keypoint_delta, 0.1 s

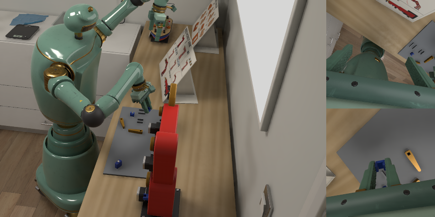R -6 1017 1387, 33 94 -3, -48 14 -87, 19. L 4 786 1729, -14 99 1, 28 5 -96, 110. Base. Camera 1128, 4 59 81, 100 -6 0

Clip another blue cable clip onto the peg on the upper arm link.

R475474458524486479544483511 L500500500 B500500500
